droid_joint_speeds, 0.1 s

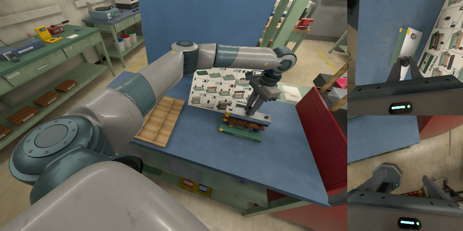R joints 68 54 -50 133 -84 115 -104, 439 -284 233, 0 0 -100, 0 -100 0, 128. L joints 88 18 -88 75 -92 90 -164, 704 78 157, 0 0 -100, 64 76 0, 26. Torso joints 734. Base. Head 42 48. Camera 114 51 637, 49 45 -75, 67 -74 0

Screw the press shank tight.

[0.00, 0.00, 0.00, 0.00, 0.00, 0.00, 0.00, 0.00, 0.00, 0.00, 0.00, 0.00, 0.00, 0.00, 0.00, 1.00, 0.000, 0.000, 0.000, 0.00, 0.00, 0.00]
